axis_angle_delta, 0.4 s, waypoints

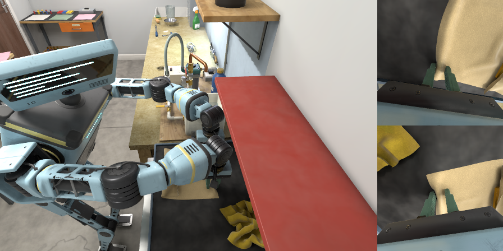R 639 -139 13, -1 0 -100, -99 -13 1, 24. L 625 25 13, 0 0 -100, -99 -12 0, 23. Base. Camera 574 -614 746, -4 74 -67, 100 6 0

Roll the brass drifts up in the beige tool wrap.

right position: -0.3 -0.1 -0.4; rotation: 0.28 -0.80 -0.54 0.1; gripper: 1.4
left position: -0.3 -0.1 -0.3; rotation: -0.23 -0.19 0.95 0.1; gripper: 1.3
base: 0.0 0.0 0.0
